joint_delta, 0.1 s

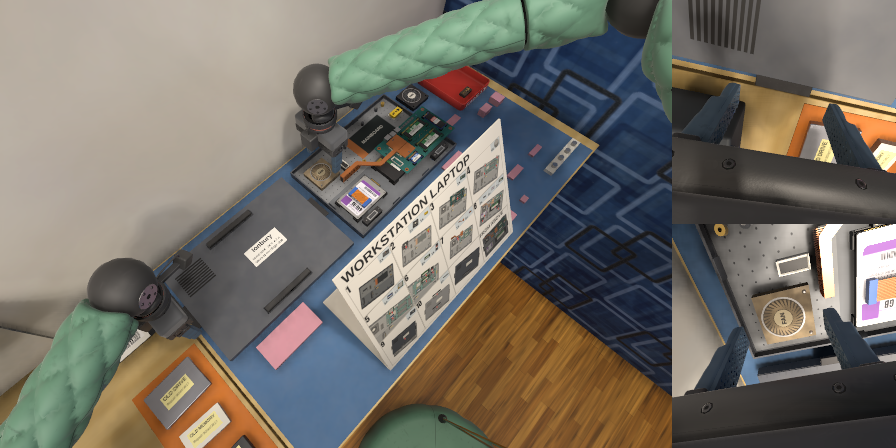R joints 87 51 -110 97 85 -68 136, 791 -336 77, 0 0 -100, -100 -1 0, 72. L joints 60 38 -76 104 66 -90 -27, 730 115 68, 0 0 -100, -100 0 0, 80. Torso joints 800. Base. Camera 401 -6 793, 31 -29 -90, -71 -70 -2

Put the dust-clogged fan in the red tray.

R489490501495494508508500 L500500500501500500501500 B500500500
